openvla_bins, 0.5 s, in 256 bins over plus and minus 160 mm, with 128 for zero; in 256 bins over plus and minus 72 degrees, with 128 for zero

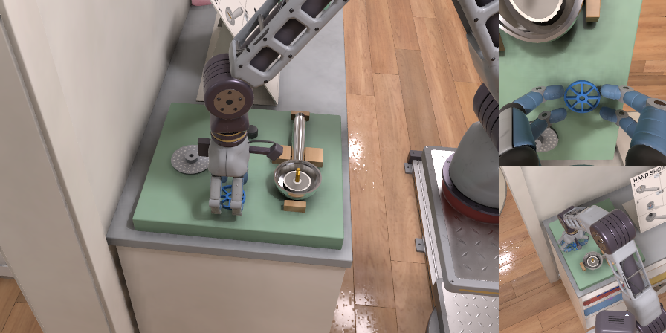R -36 54 988, -1 70 71, -10 71 -70, 48, tips 19 -32 131, 18 32 131, -18 32 131, -18 -32 131. Camera 785, 2 -70 -71

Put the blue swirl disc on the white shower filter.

128 131 132 128 128 128 83 128 131 128 128 124 128 128 124 128 128 132 128
